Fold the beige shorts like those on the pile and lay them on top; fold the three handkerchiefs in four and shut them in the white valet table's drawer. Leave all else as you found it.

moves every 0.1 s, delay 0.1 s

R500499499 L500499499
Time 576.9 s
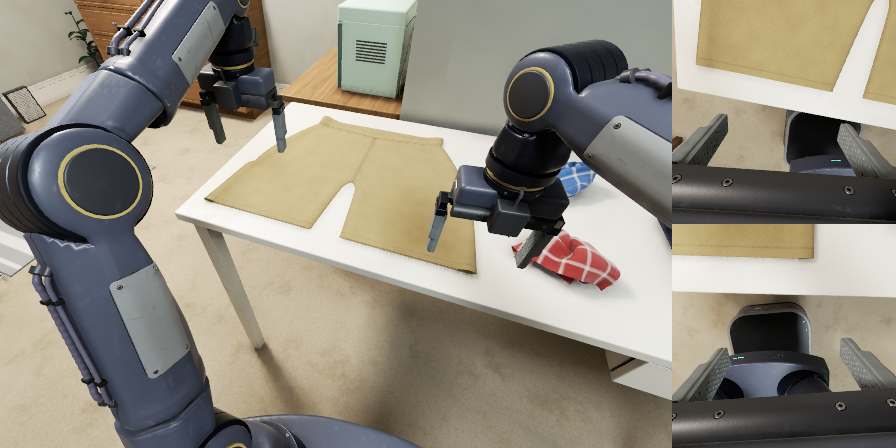C546 R549587319500600500597500475110e578536246 L461577376500600500597500475110e443542303 E514546

E491500
R500500499 E468498
E435497
E401495
E374493
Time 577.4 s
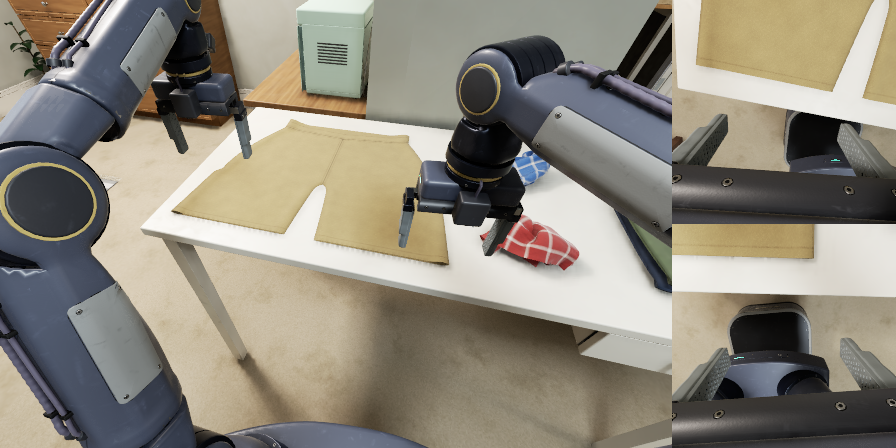C545 R534587325500600500600500490110e575536258 L439578368500600500600500490110e432543294 E505546

E360493
E361493
E377494
E406495
E443497
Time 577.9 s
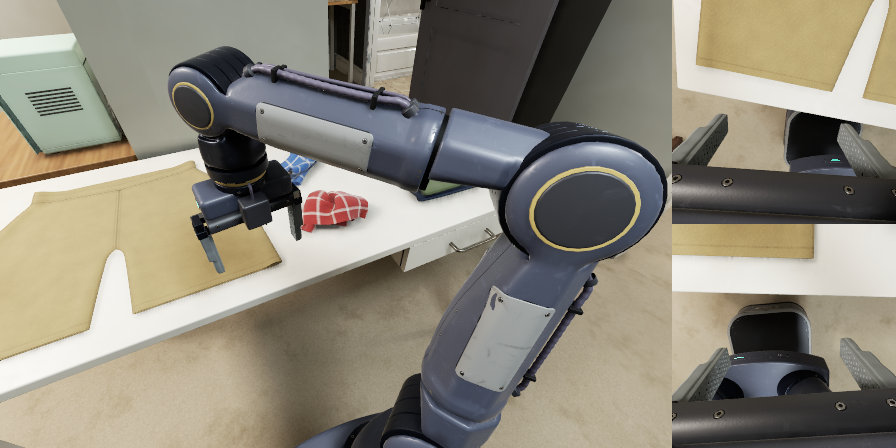C543 R466588326500600500583500556110e539537300 L365578298500600500583500556110e407543236 E465543

hold
hold
hold
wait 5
L501500499
Re500496500 Le500495498
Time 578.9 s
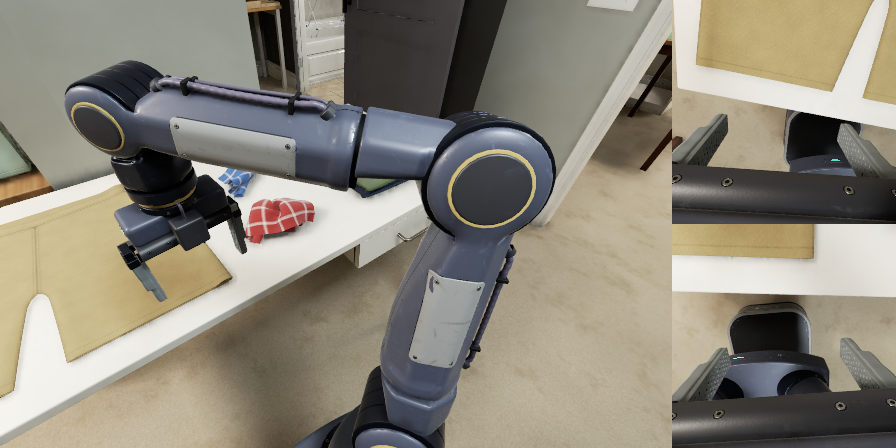C543 R452588320500600500574500568110e529537305 L357578278500600500574500567110e407543223 E457543

Re500493500 Le500492498
Re500491500 Le501490497
Re500491500 Le501490497
Re500489501 Le500489497
R501500499e500488501 Le500487497
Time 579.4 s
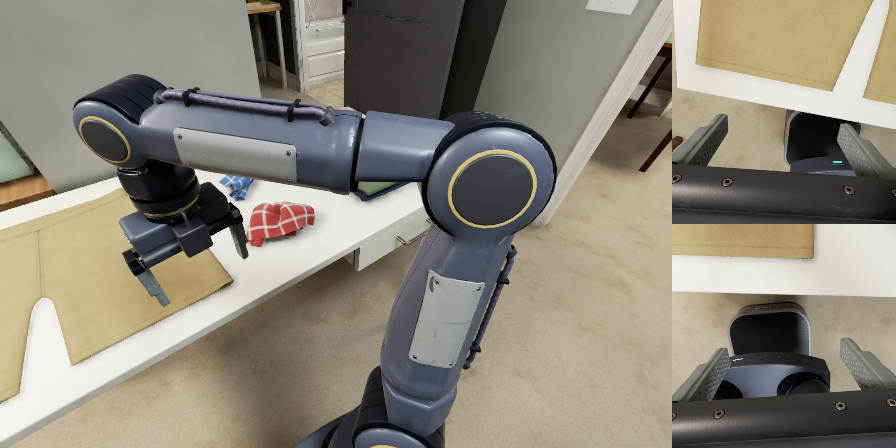C543 R452591320500600500574500568110e529537305 L357582278500600500574500567110e408543222 E457543

Re500487500 L501500500e501486497
R501500500e500485500 Le501484497
Re500483501 Le500483497
Re499482501 Le500481497
Re498482501 Le500481497
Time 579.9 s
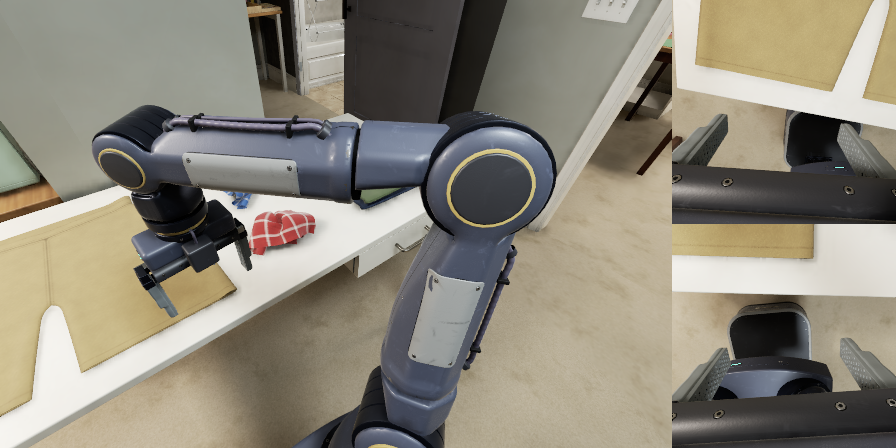C543 R452599320500600500574500568110e529537306 L357590278500600500574500568110e408543220 E457543

R501500499e498481502 Le500480497
Re497480502 Le499479498
Re497479502 Le499480498
Re496479502 Le499479499
Re496479502 Le499480499
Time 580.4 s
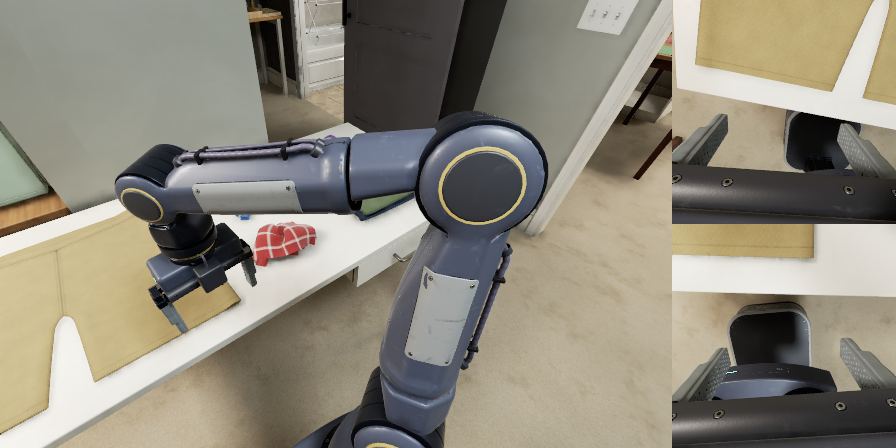C543 R452610320500600500574500568110e528537306 L357600278500600500574500567110e408543219 E457543

Re495480503 Le498480500
Re494480503 Le498480500
Re494479503 Le498480501
Re493479504 Le497480501
Re493479504 Le497480502
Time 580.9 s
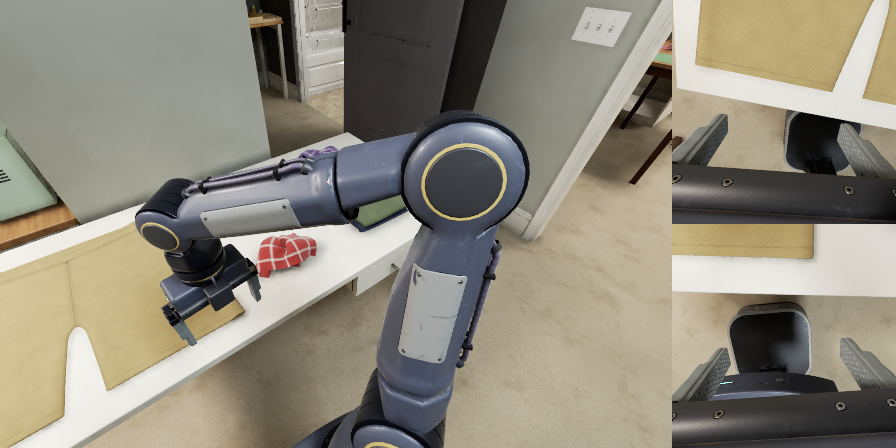C543 R452621320500600500574500568110e526538308 L357612278500600500574500567110e407543219 E457543

Re492479504 Le497480502
Re491480504 Le496481503
Re491481505 Le496481503
Re490481505 Le496481504
Re490481505 L501499499e496482504
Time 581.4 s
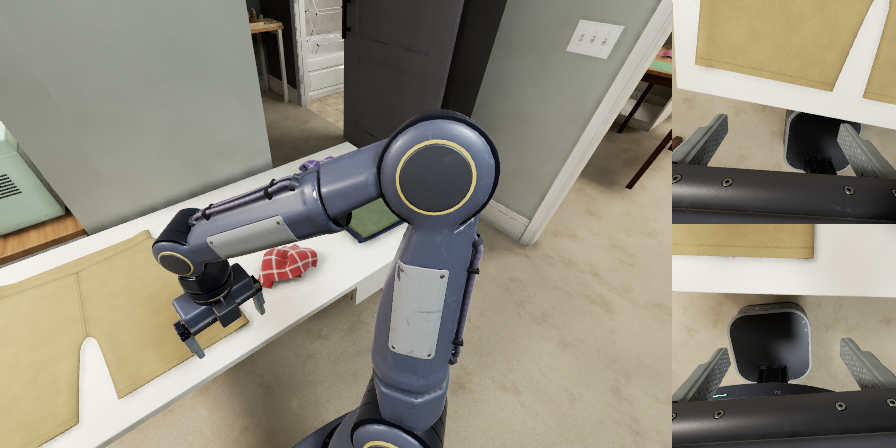C543 R452632320500600500574500568110e522537310 L357622278500600500574500567110e405543220 E457543

Re489481505 Le495482504
Re489482506 Le495482504
Re488482506 Le495483505
Re488483506 Le494483505
Re487483506 Le494484505
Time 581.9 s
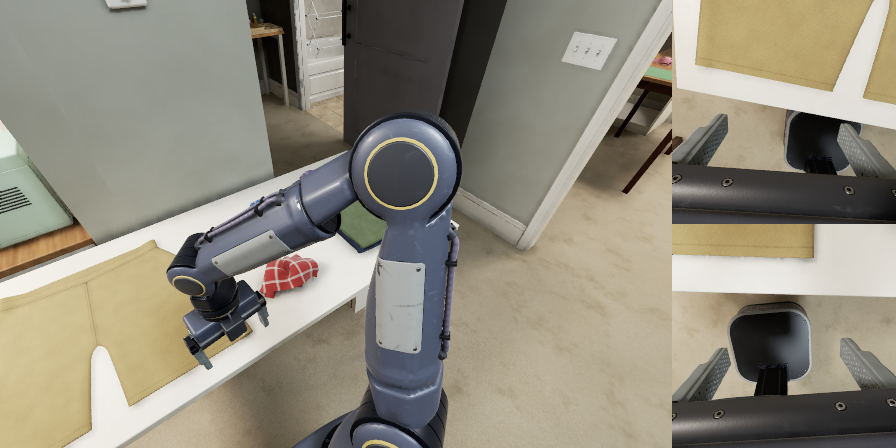C543 R453644320500600500574500568110e516540313 L357634278500600500574500567110e403546222 E457543

R501499499e487483506 Le494484505
Re489486505 Le495486505
Re491489504 Le496489504
Re492491504 Le497492504
Re493493503 L501498499e497493503
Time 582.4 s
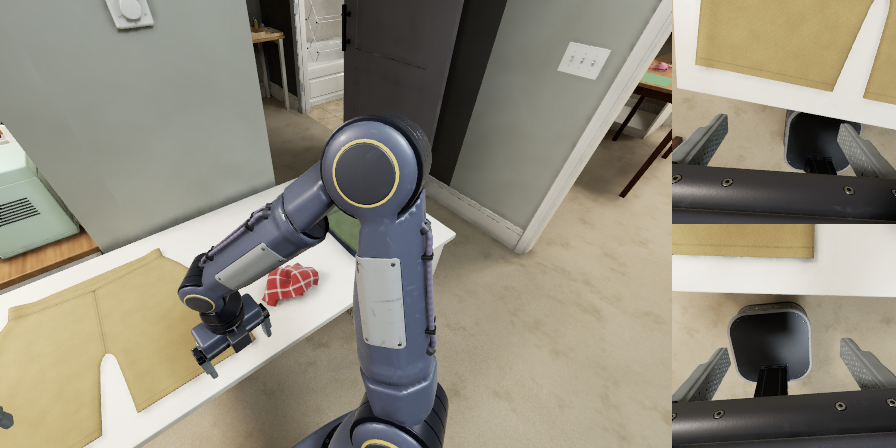C543 R453654320500600500574500568110e510541316 L357644278500600500574500567110e400548224 E457543

R501498500e494493503 Le497494502
Re495495502
hold
Re497498501 Le499498502
L501498500
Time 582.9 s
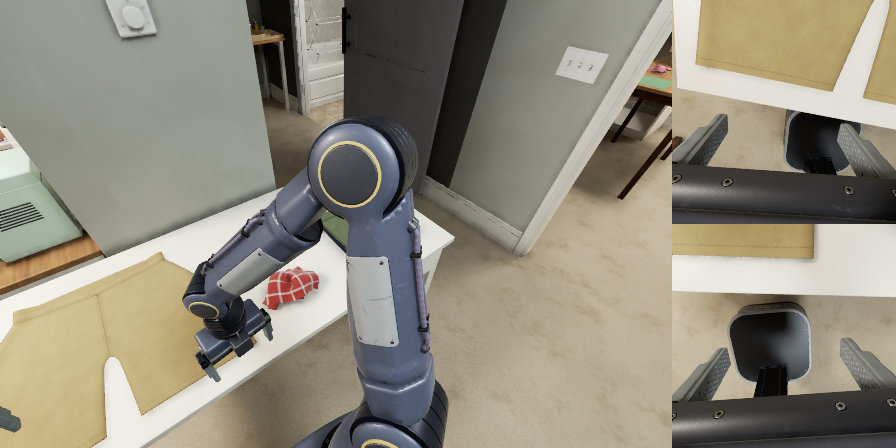C543 R453657320500600500574500568110e507542317 L357648278500600500574500567110e399549225 E457543

L501498500
hold
hold
R511497515500502500500
R522496530499503500500
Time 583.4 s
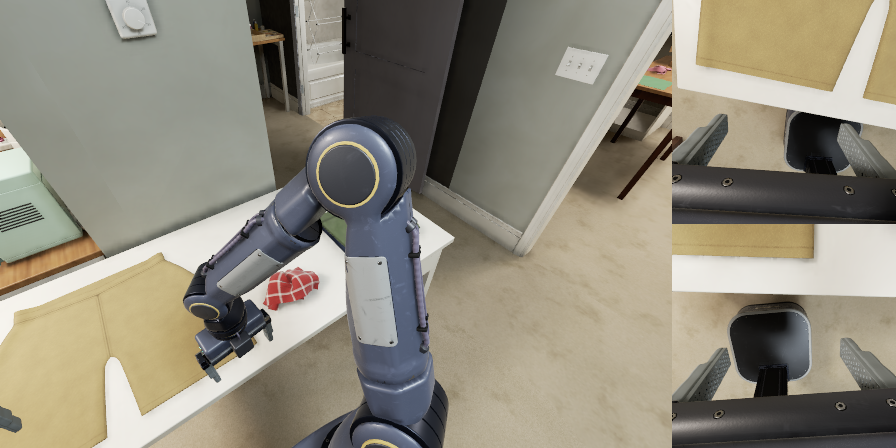C543 R453658320500600500574500568110e507543317 L357648278500600500574500567110e399549225 E457543

R528496538499504499500
R528497537499503499500
R528496538499503499500
R527496537499504499500
R527496536499504499500
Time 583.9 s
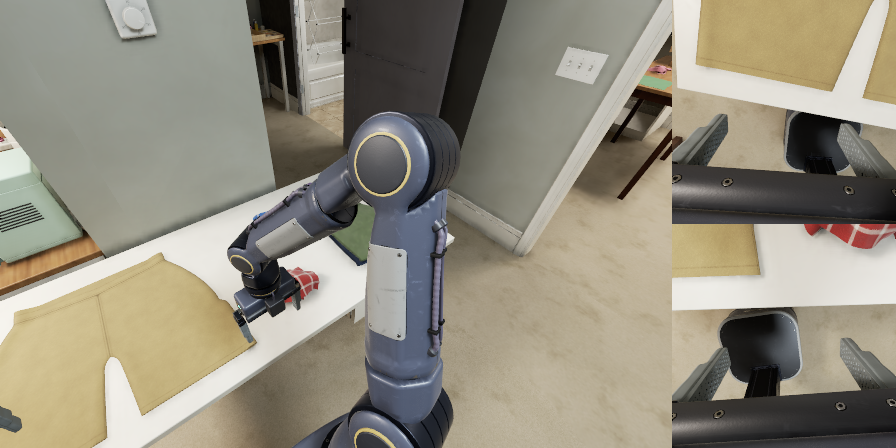C543 R467656340501600498578501563110e517543319 L357648278500600500574500567110e399549225 E457543

R527496537499504499500
R527496537499504499500
R526496536499503499500
R527496537499503499500
R527497537499504499500
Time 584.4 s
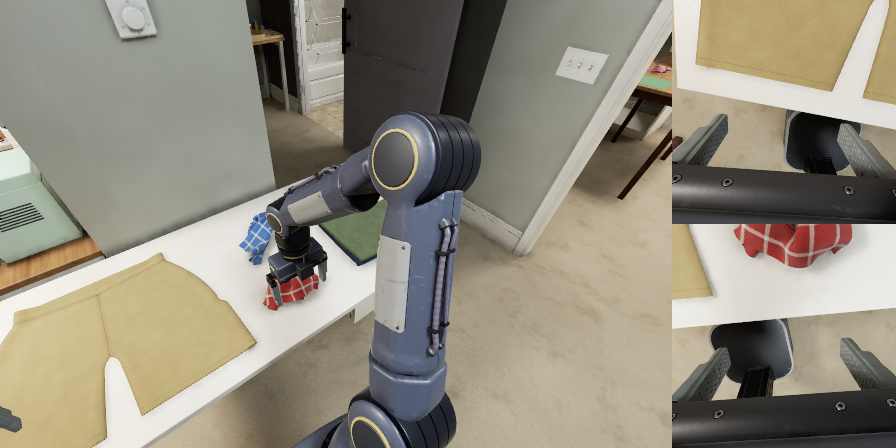C543 R481654360502600495582501557110e523544322 L357648278500600500574500567110e399549225 E457543

R527497536499504499500
R527496536499504499500
R527496536500504499500
R527496537500504499500
R526496537499503499500
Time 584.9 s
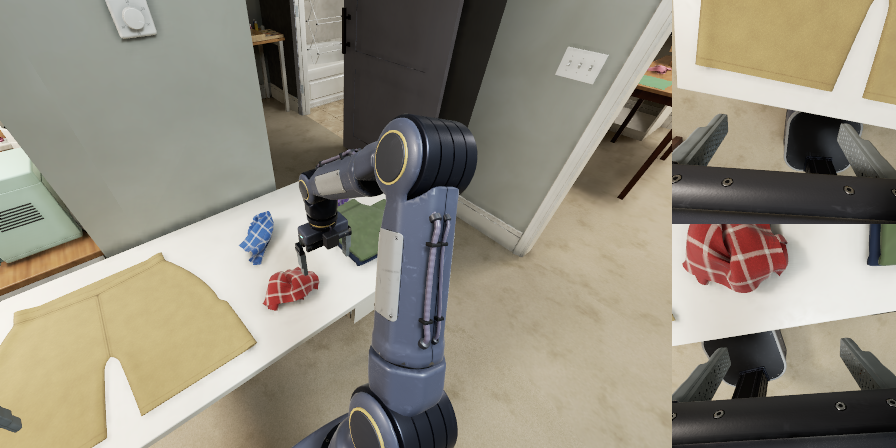C543 R495653379504600493586501551110e525548328 L357648278500600500574500567110e399549225 E457543

R526496536499503499500
R526496536499504499500
R527496537499504499500
R526497536500503500500
R526497535500503499500
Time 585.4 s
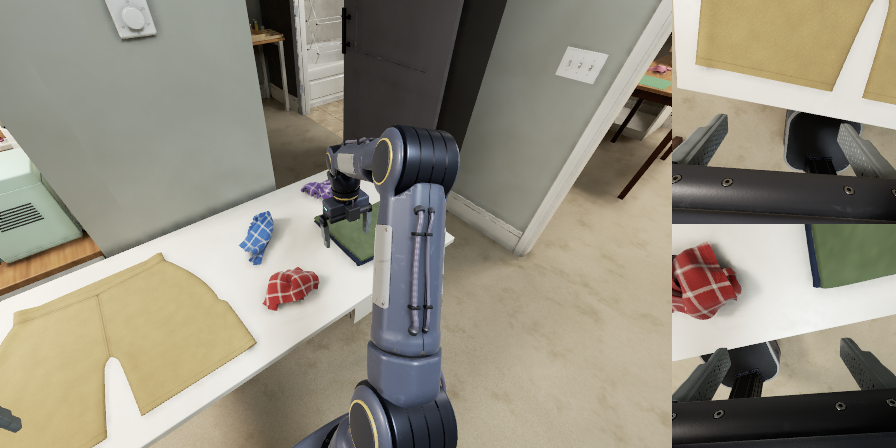C543 R509651399504599490589501545110e525555337 L357648277500600500574500567110e399549225 E457543

R526496536499504499500
R526496536499504499500
R527496536500504499500
R525496533500503499500
R515498520500502500500
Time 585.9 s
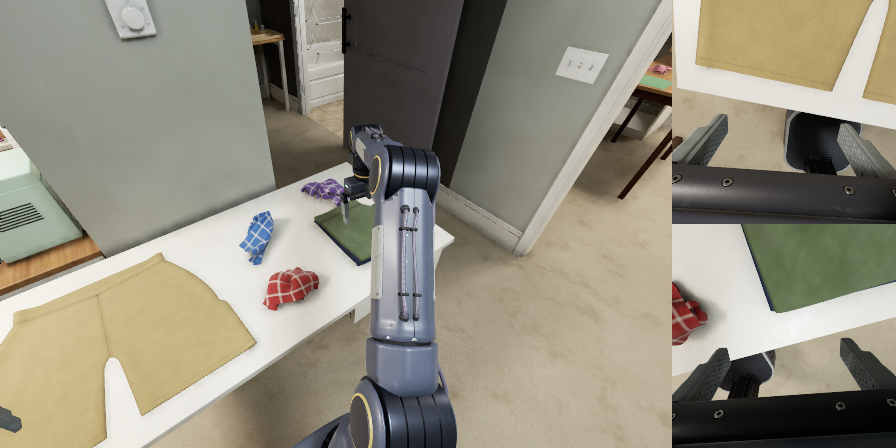C543 R523649418505599488592500539110e526569349 L357648277500600500574500567110e399549225 E457543

R506499507500501500500
hold
hold
hold
hold
R500498499
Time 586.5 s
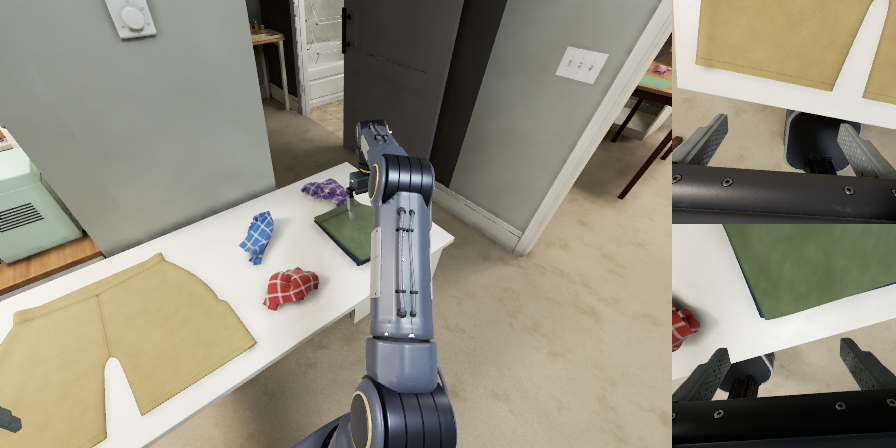C543 R526649422505599487592500538110e526575353 L357648277500600500574500567110e399549225 E457543

R500497498
R500498498
hold
hold
R499502510504503501500
R498505521508507502500
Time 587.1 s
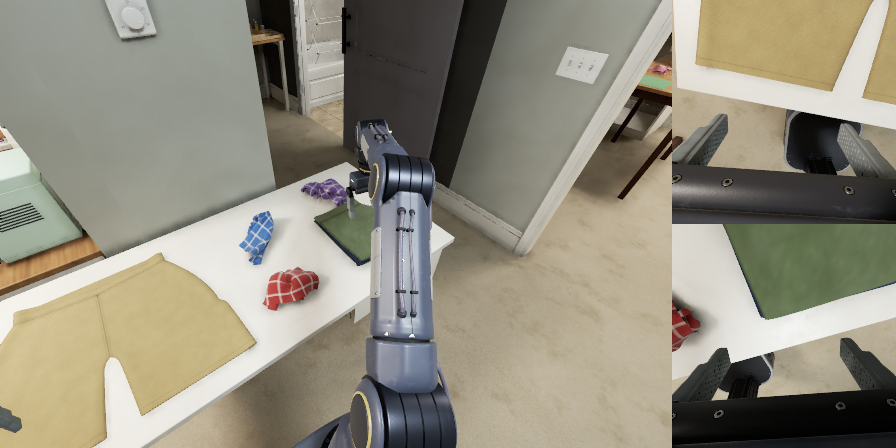C543 R526649422505599487592500538110e526574352 L357648277500600500574500567110e399549225 E457543

R498507526511509502500
R498507525511508502500
R497506526511508503500
R497506526510508503500
R498506526511509502500
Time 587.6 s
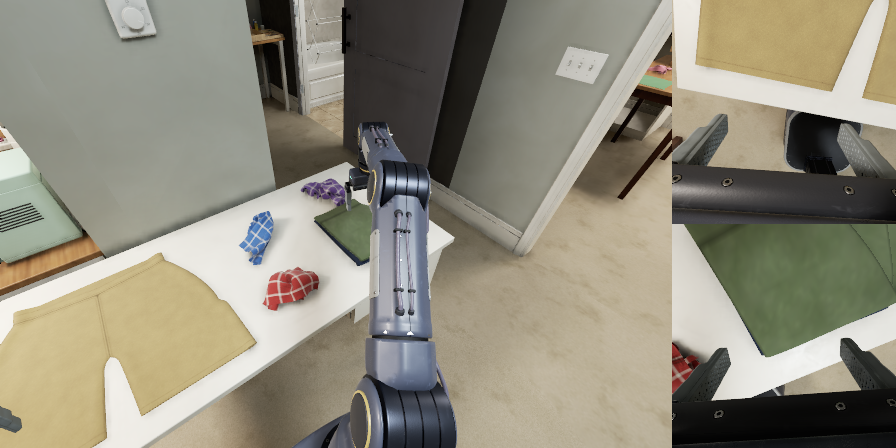C543 R525653435501600504597499525110e526580355 L357648277500600500574500567110e399549225 E457543

R498506526511509502500
R498505525511508503500
R499505524510508503500
R499503515
R499500504503502500500
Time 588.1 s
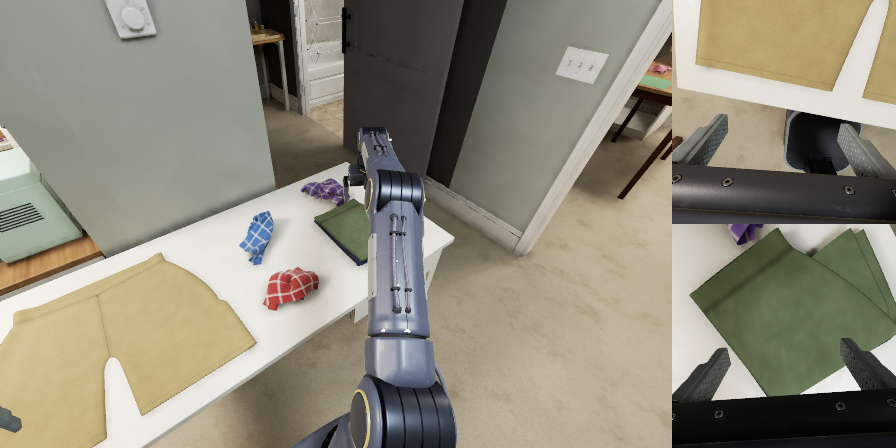C543 R524656449498598522600500509110e526586358 L357648277500600500574500567110e399549225 E457543

R500498499
hold
R498500496500499500497
R487500485499496500500
R476498472499493500500
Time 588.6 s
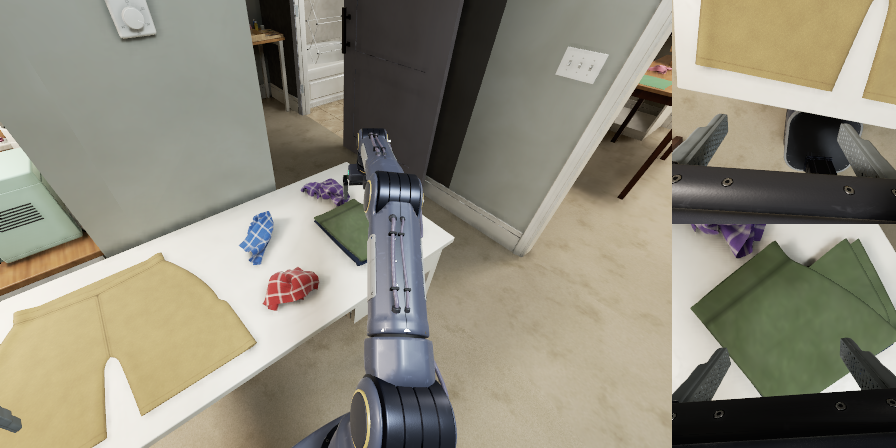C543 R523657451498597525600500507110e525586358 L357648277500600500574500567110e399549225 E457543

R470496465500493500500
R468497463500492500494
R469498464499492499500
R470498465499492499496
R469498464499492500500
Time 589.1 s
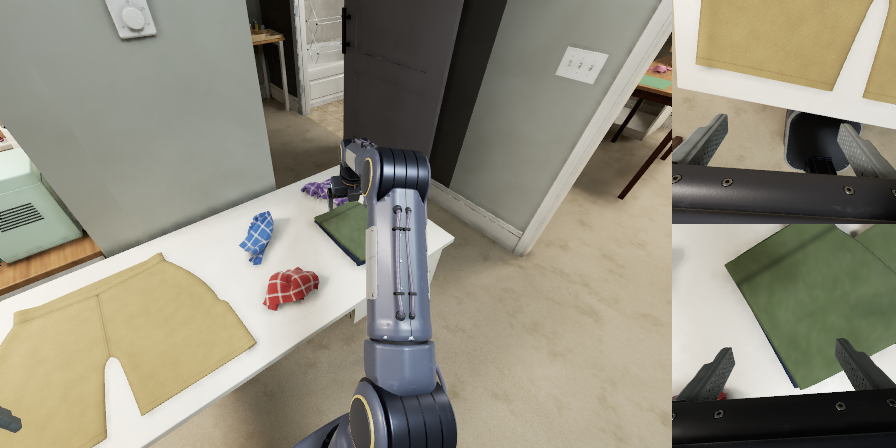C543 R508656434496597523598499521101e522569349 L357648277500600500574500567110e399549225 E457543

R470498464499492500497
R470498464499492500500
R470498466499492500497
R469499465499492500500e496488488
R470499465499492500497e496489489
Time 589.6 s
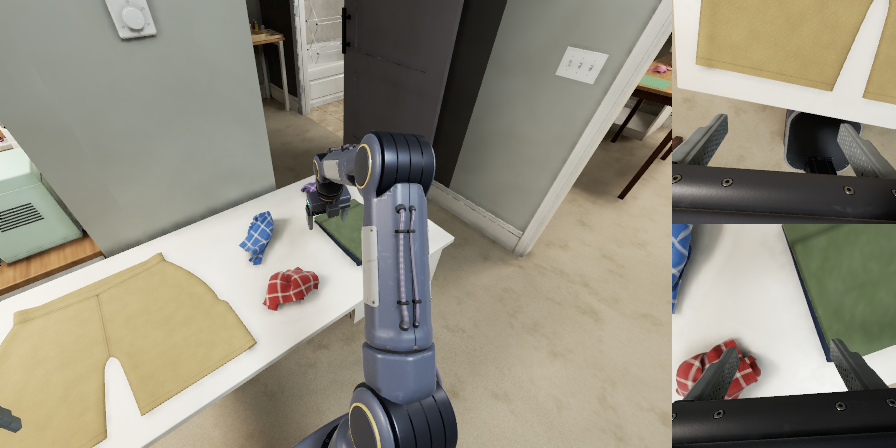C543 R494656418493597522594499534091e519558340 L357648277500600500574500567110e399549225 E457543

R470498465499492500500e494489489
R470498466499493500497e492491489
R469498465499493500500e492492489
R470499464499492499497
R470499464499492499500
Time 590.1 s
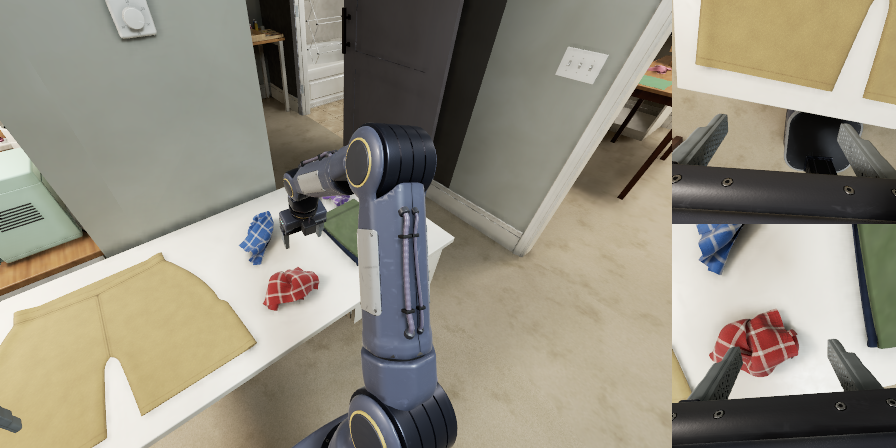C543 R477656400491598519589499547085e516552334 L357648277500600500574500567110e399549225 E457543

R471498466500492500497
R470498466500492500500
R470498465499492500497
R470499465499492500500
R470499465499492500496
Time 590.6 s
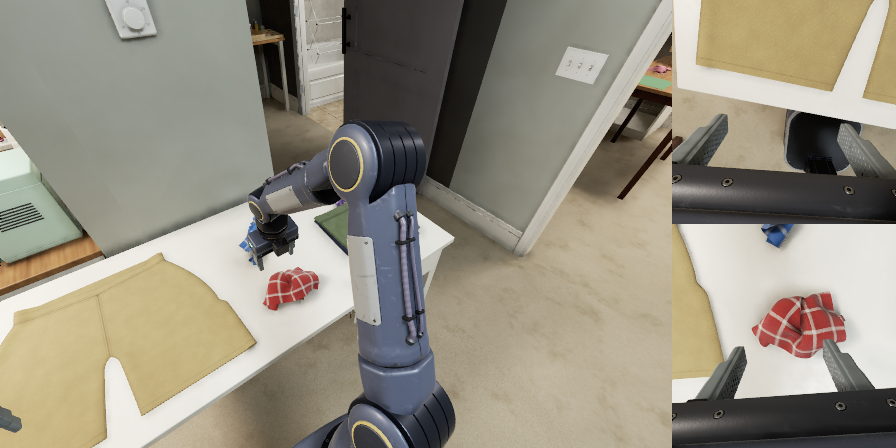C543 R459655380489598517580499560076e511549329 L357648278500600500574500567110e399549225 E457543

R470499465499492500500
R471499466499492500500
R471499466499492500500
R470499466499493500494
R469498464500492500500
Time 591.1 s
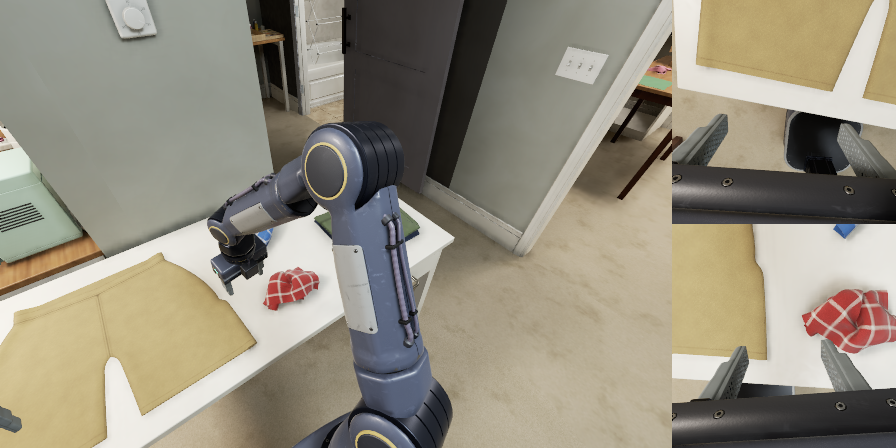C543 R444655364487598514571499570072e504548325 L357648278500600500574500567110e399549225 E457543

R470498465500492500497
R471499466499492500500
R471499466499492500497
R470499465499492500500
R473499468500493500500
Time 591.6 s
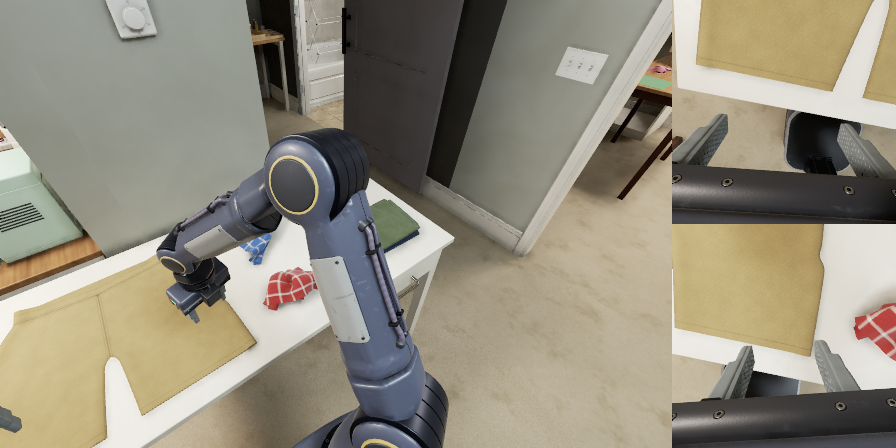C543 R428655346486598511560500580060e494548320 L357648278500600500574500567110e399549225 E457543

R484498480500496500500
R496499492
hold
hold
hold
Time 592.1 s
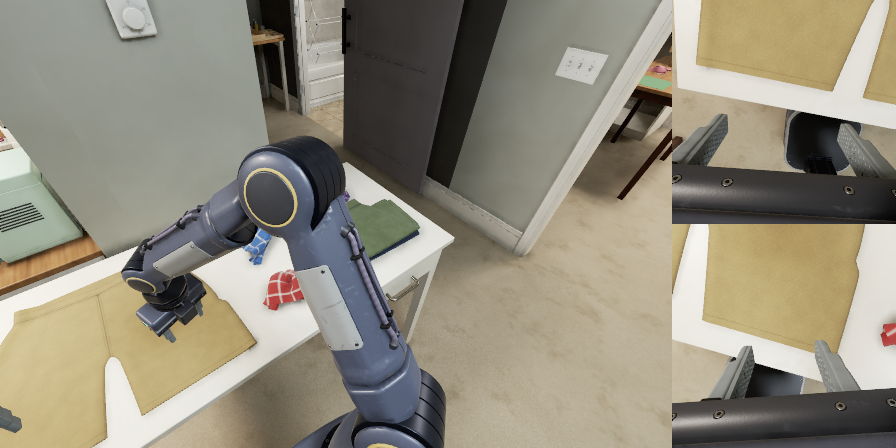C543 R418654335485598510554500584060e489549318 L357648278500600500574500567110e399549225 E457543

R501499500
R501499501
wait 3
E508503
E530513
E563528
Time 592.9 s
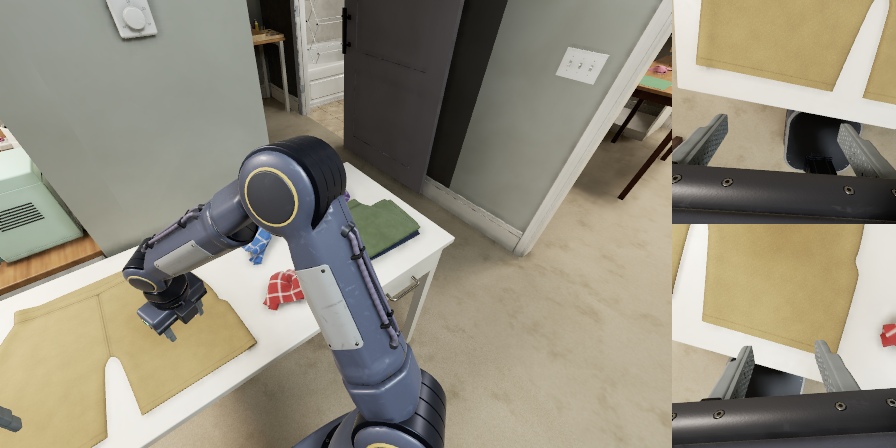C543 R419654336485598510554500584060e489549318 L357648278500600500574500567110e399549226 E457543

E597543
E623554
E633559
E629558
E610549
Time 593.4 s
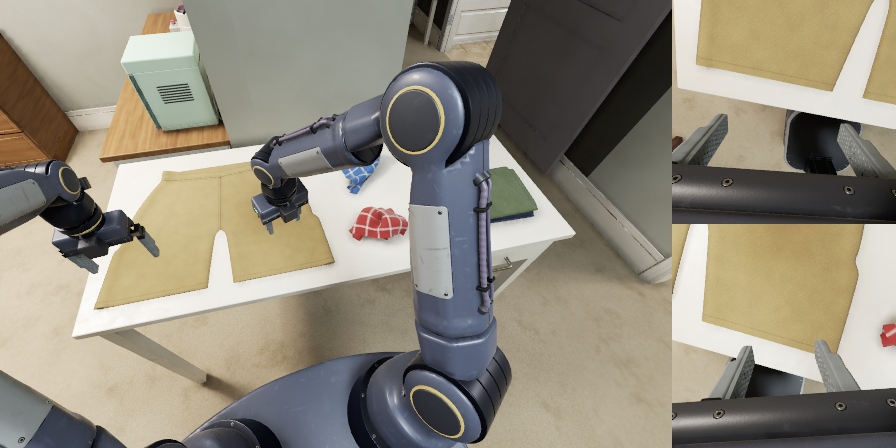C555 R477650364491598515587500549060e531545315 L396644341500600500597500525110e409545275 E485555

E576534
hold
hold
hold
hold
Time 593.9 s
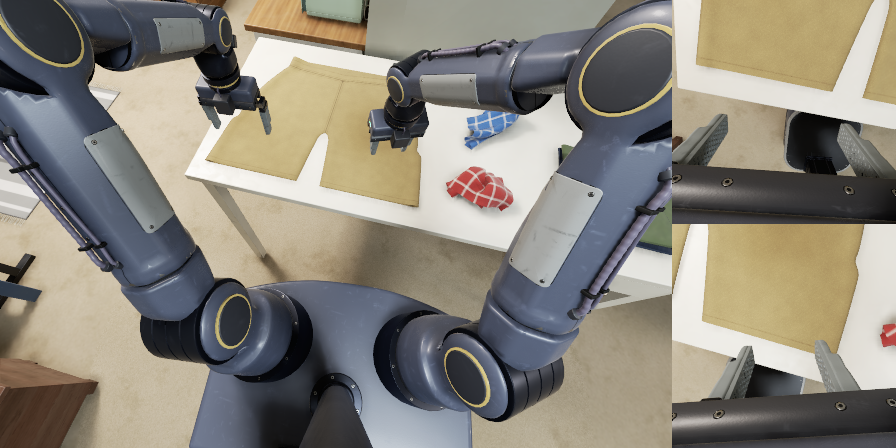C565 R530647365498598517599500512060e561542299 L446642375500600500599500486110e432542309 E508566

hold
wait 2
B503501502
B512505508
B524511515
B536517523
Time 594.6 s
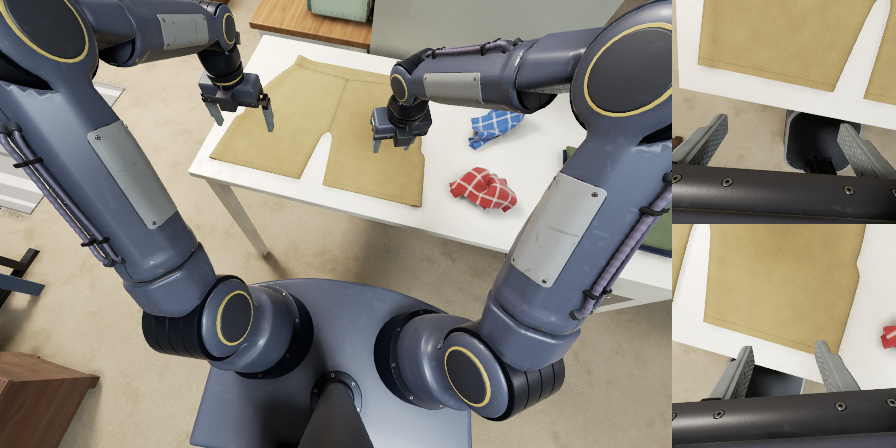C566 R531647365498598518599500511060e561542300 L447641376500600500599500484110e432542312 E509566

R499501501 B546522529
B553525535
B556527537
B556527537
B554526535
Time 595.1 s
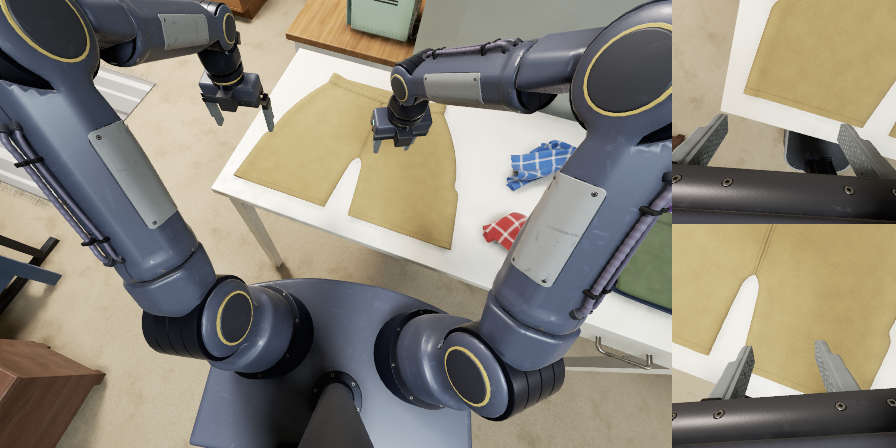C566 R531648364498598517599500511060e561542298 L447642376500600500599500484110e433542310 E509566

B549524532
B539519526
B530514520
B517507511
hold
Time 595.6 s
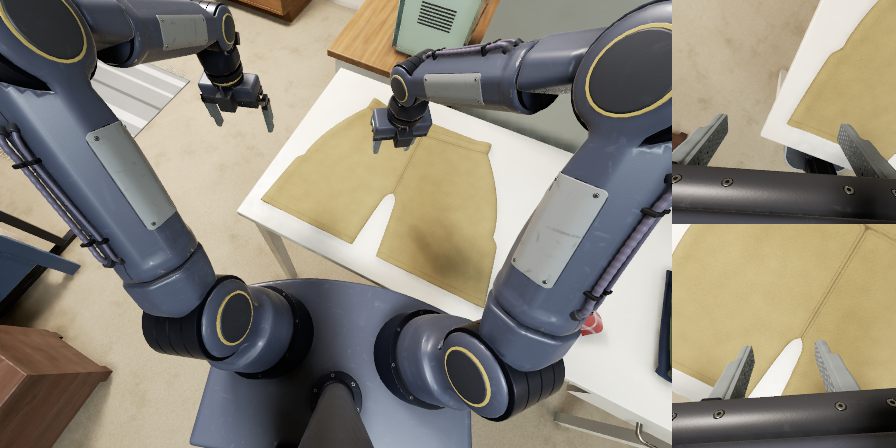C566 R531648363498599517599500511060e562542297 L447642375500600500599500484110e433542309 E509566

R502499498
hold
hold
hold
hold
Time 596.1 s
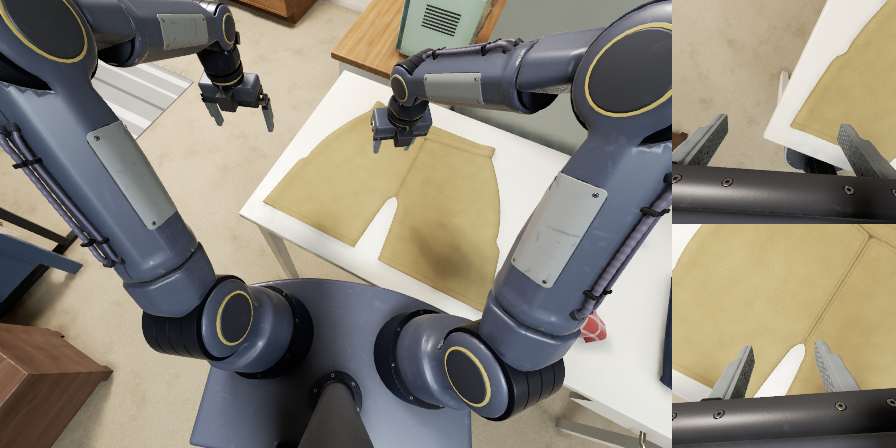C566 R531647364498598517599500511060e561542298 L447641376500600500599500484110e433542310 E509566

hold
R502500519503503500497 L503500493501502500492
R503501541506507499495 L506501489502504499484
R503503548507508499500 L507503488502505499500
R502504547508508499500 L507505487502506500476
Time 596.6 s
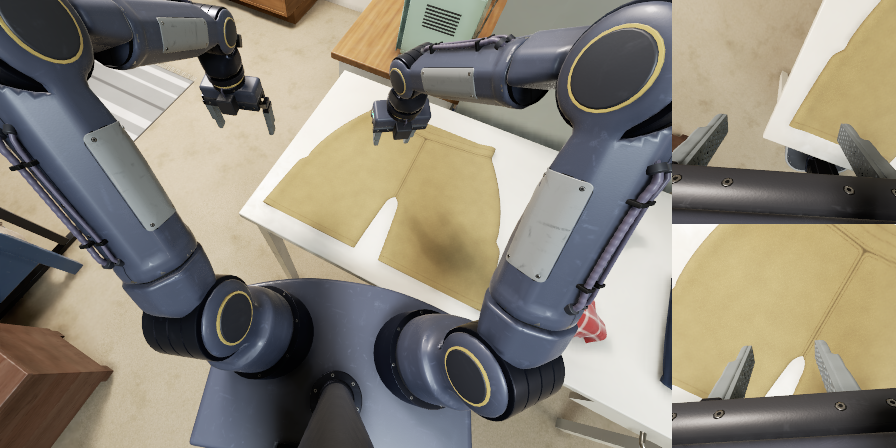C566 R532648370499598520600499508060e559545302 L448642375500600501598500483110e433541309 E509566

R504505544508508499500 L507507487502506500500
R503507542508509499496 L508508488503505499488
R503509540508509498500 L507510489502505499500
R503509538508508498497 L507512489502506499491
R503511537508508499500 L507514489502506499500
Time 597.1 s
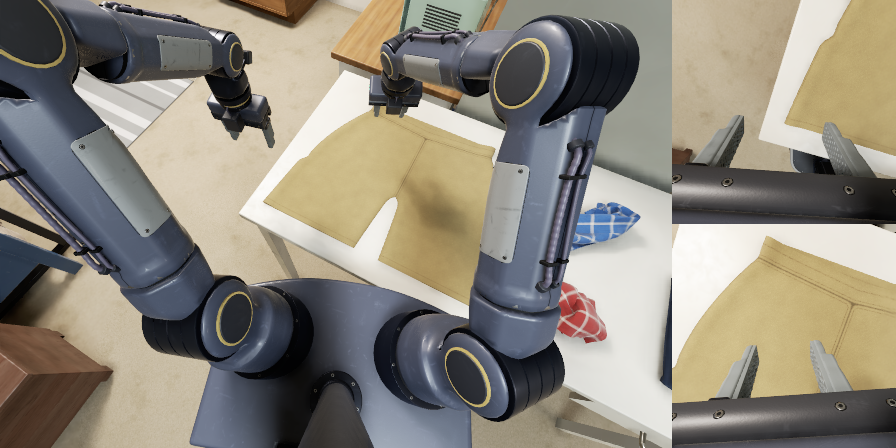C566 R534652396506594533599497490051e551555313 L452646368502600505596500472078e432540306 E509566

R503512535508508499500 L507515490502505499492
R502513532508508499500 L507516491502505500500
R502513530508508499496 L506517492502505500492
R502515528508508499500 L507518492503506499500
R502516526508509499500 L506519493503506499492
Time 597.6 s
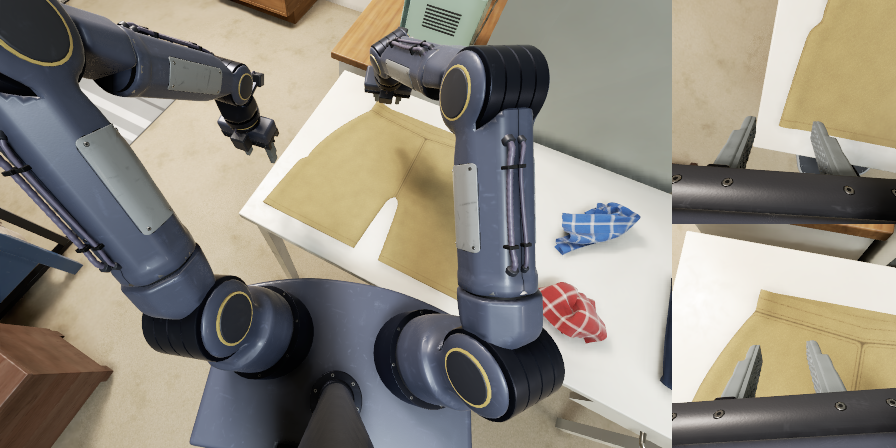C566 R535658415514589544597497475044e543568322 L455655364504600508593500462053e433540307 E509566

R502516523508509499500 L506519493502505499500
R502516522508508499496 L507520494502505499495
R502517520507506499500 L507521495502504500500
R502519517505505499500 L507523495501503500500
R502523514503503499500 L506527496501502500500
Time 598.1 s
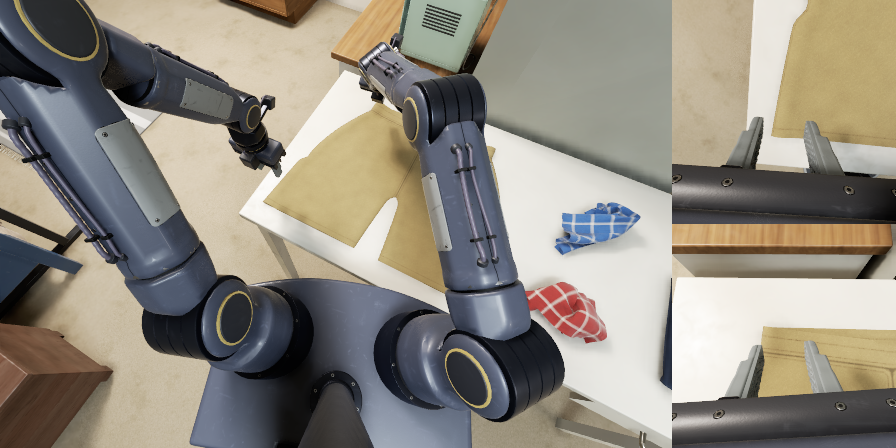C566 R536667428523582552592499461040e536584328 L459666361506599512589500454040e435544313 E509566

R501527513 L506531496
R501531511 L506536496
R501530508 L505535497
R500519504 L503522498
hold
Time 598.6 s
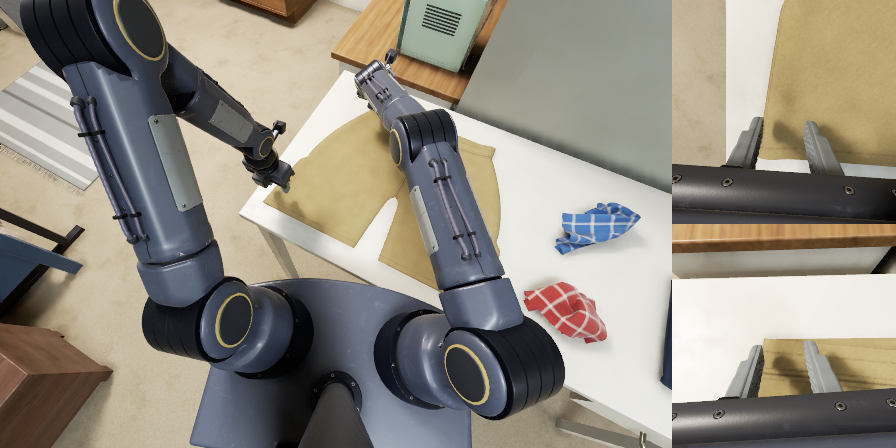C566 R536682434525581553591499459040e535604332 L461683359506599512588500452040e442553325 E509566

hold
hold
hold
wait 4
L501500498
L502502498
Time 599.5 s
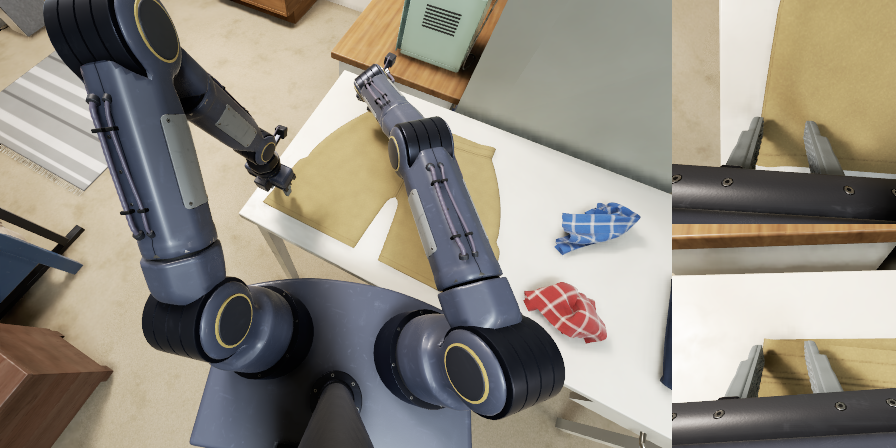C566 R536684435525581553591500459040e535607332 L462685359506599513588500452040e443554327 E509566

L503504498
L503504498
L502505497
L501505498
L501505499
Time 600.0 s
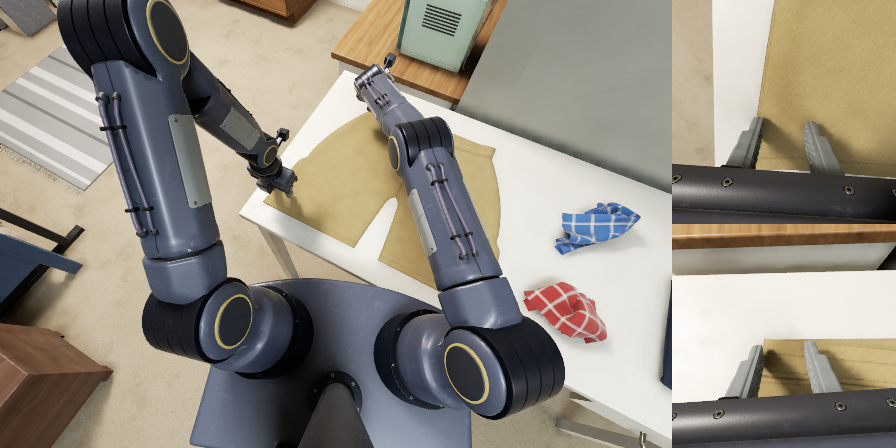C566 R536684435525581553591500459040e535607332 L462687358506599512588500452040e445555328 E509566

L501505499
L501505499
L501499499
L500499499
hold
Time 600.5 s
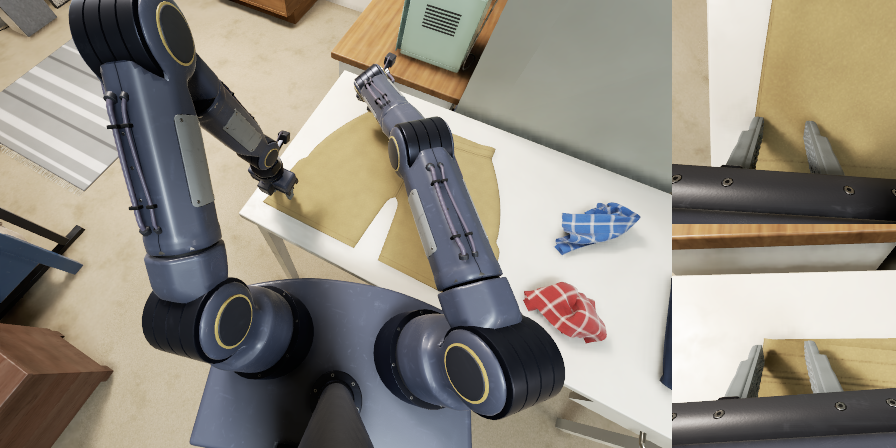C566 R536684435525581554591500459040e535607332 L463689359507599512588500452040e446557329 E509566

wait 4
L500500499
L500501499
hold
L500501499
L500502499
L500502499500500500493
L501501499
L501501498500500500490
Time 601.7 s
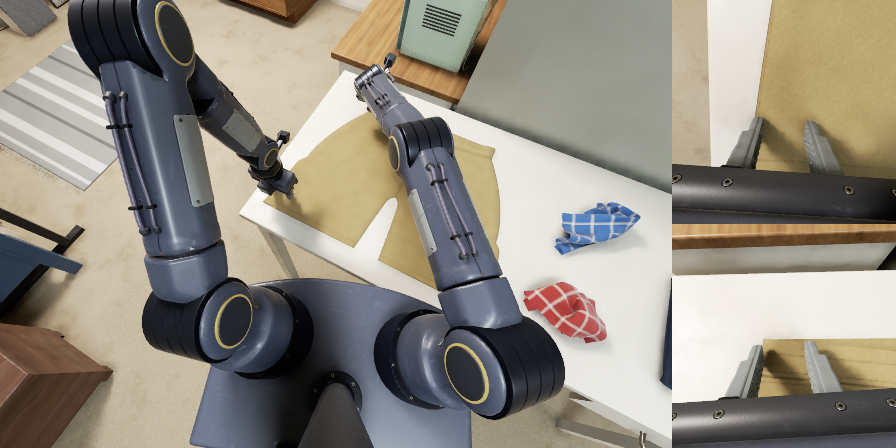C566 R536684435525581554591500459040e535607332 L463689359507599512588500452040e445557330 E509566

L502502498500500500490
L502502498500500501490
L502501498500500501490
L502501498500500500494
L502502497
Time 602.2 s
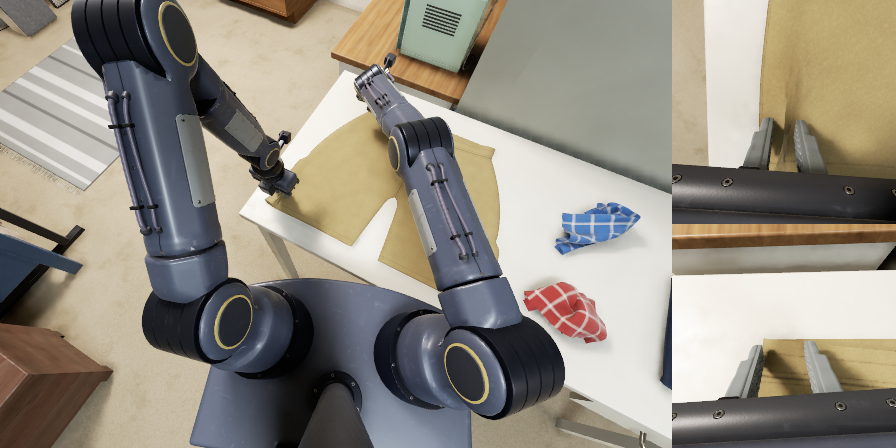C566 R536684435525581554591500459040e535607332 L463689358506599512588500452021e447557329 E509566

L502502497500500500492
L503501497500500500492
L504501497500500500495
hold
L502502498
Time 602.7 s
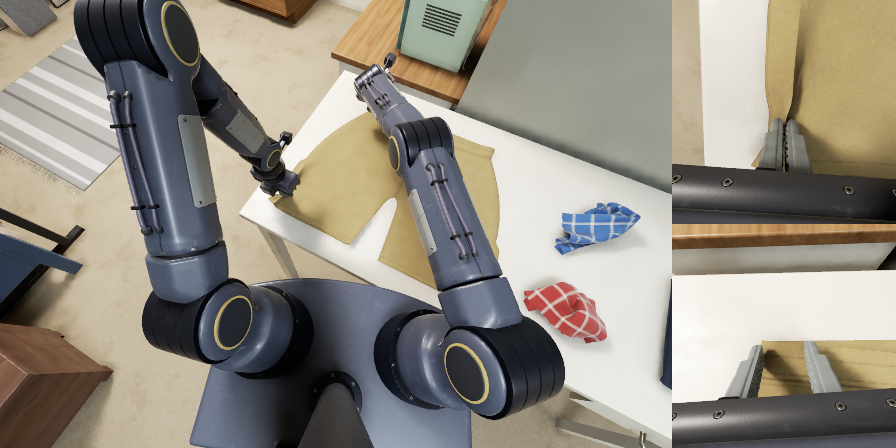C566 R536684435525581553591500459040e535607332 L464689358507599512588500452002e448556329 E509566

hold
hold
L501501498
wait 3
R501501498
R502503498
R503504497
R503504498
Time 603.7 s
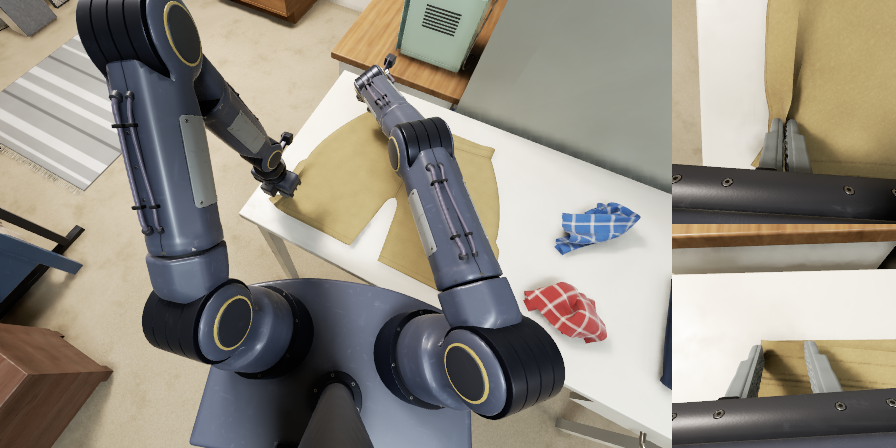C566 R536685435525581553591500459040e535607332 L465689357507599512588500452002e448556329 E509566

R502504498
R501506498
R501504498
R501505498
R500505498
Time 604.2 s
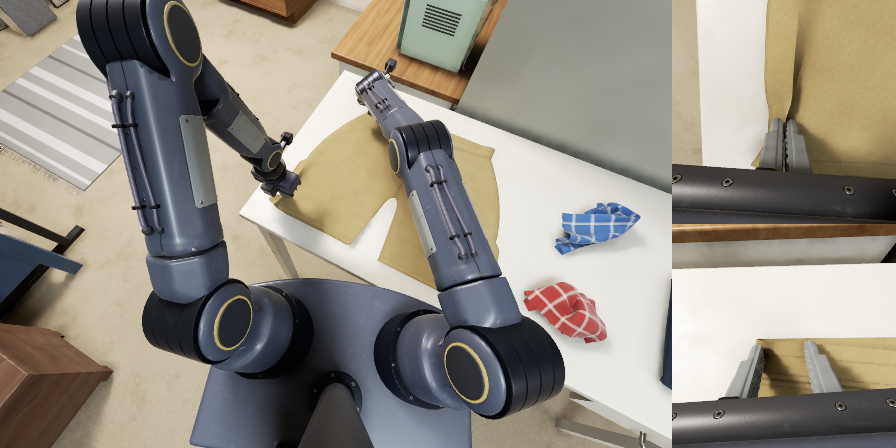C566 R537688435525581554591500459040e535609332 L465689357507599512588500452002e448556329 E509566

R501499498 L500499499
hold
hold
hold
hold
hold
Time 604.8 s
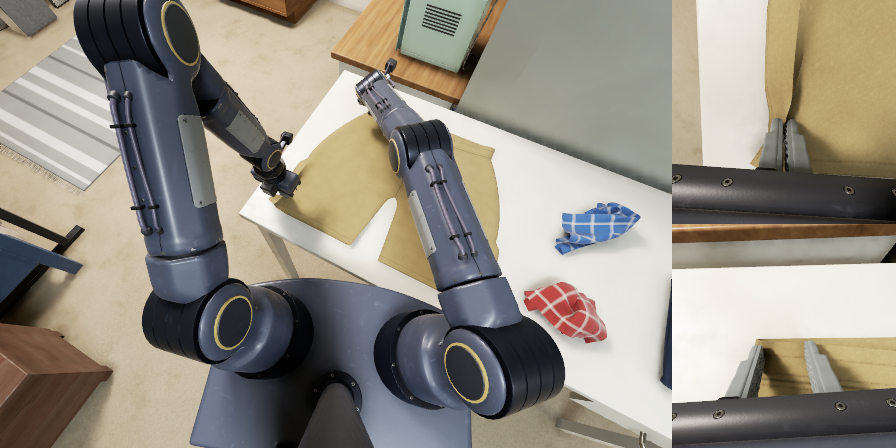C566 R537688435525581554591500459040e535609332 L465689357507599512588500452002e448556329 E509566

hold
R500500499
R500501499
R500502498
hold
R501503498
R501503498500500500493
hold
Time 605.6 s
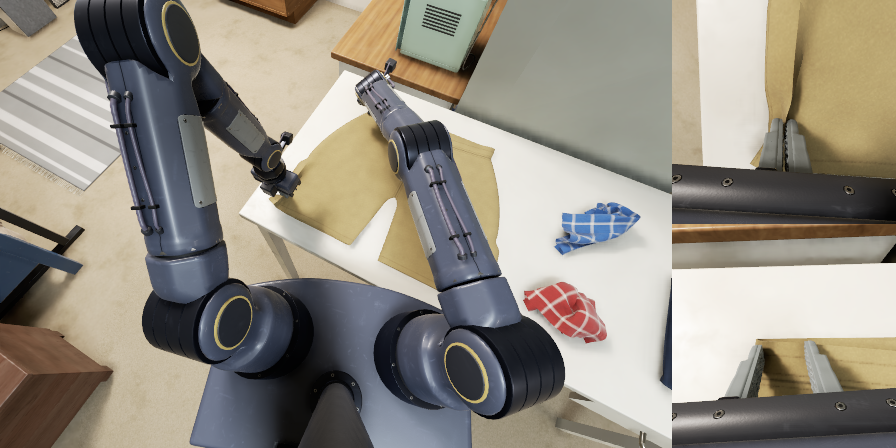C566 R537688435525581554591500459040e535609332 L465689357507599512588500452002e448556329 E509566

R502503497499500500490
hold
R503503497500500500490
R503503497
R503503497499500500490
